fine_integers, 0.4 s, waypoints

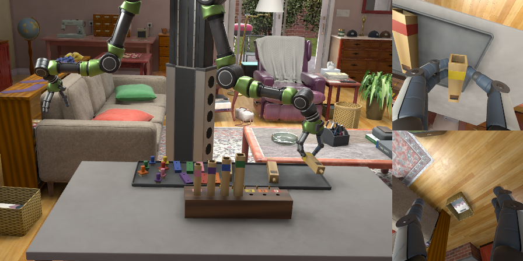R 274 -599 114, 0 0 -100, 100 0 0, 126, tips 0 -75 146, 12 74 147, -12 74 147. L 81 721 87, 24 -1 -97, -65 74 -17, 26, tips 0 22 144, 12 -22 146, -12 -22 146. Base. Camera 1790 1198 722, -81 -49 -31, -53 85 3
27420,-59895,11442,-22201,-22201,8,12610,0,-7484,14560,1152,7361,14675,-1151,7361,14675,8112,72132,8700,-10452,27246,-1415,2626,0,2155,14411,1151,-2175,14616,-1152,-2187,14620,0,0,0

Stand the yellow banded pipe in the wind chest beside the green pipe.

27441,-59832,11477,-22206,-22205,2,12610,0,-7483,14560,1151,7360,14675,-1152,7360,14675,19065,70266,14450,-16800,21074,-7832,1156,0,341,13716,1151,-651,14156,-1152,-661,14137,3,-6,-2
